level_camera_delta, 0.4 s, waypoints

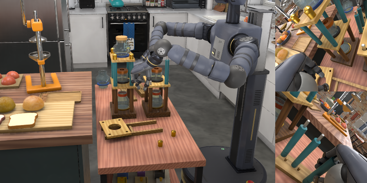R -38 615 1747, -25 97 -7, -90 -26 -34, 14, tips 15 30 124, 24 58 126, 6 59 126, -10 40 65, -21 39 59. L 19 497 1326, 0 100 0, 87 0 -50, 7, tips 15 -31 124, 16 -62 125, 7 -43 74, -10 -40 66, -22 -39 60. Base. Camera 699, 0 36 93, 100 0 0

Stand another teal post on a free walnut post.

R504452497500500500486t501510496i499492497m499495498r500500496l501501496 L500500500500500500501t500500500i500501500m499500500r500500500l500500500 B500500500
